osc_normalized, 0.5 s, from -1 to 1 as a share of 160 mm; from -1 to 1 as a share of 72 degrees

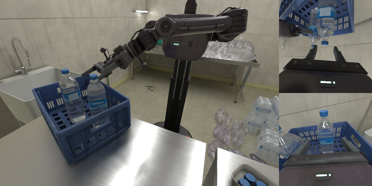R 589 -404 238, 83 -44 -34, -46 -89 0, 110. L 643 -242 330, 43 -71 -55, 86 52 0, 56. Camera 1083 103 533, -80 -34 -50, -40 92 1

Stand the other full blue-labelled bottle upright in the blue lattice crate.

[-0.001, -0.001, 0.000, 0.000, 0.000, 0.000, -1.00, -0.057, 0.081, 0.071, 0.000, 0.000, 0.000, -0.01]
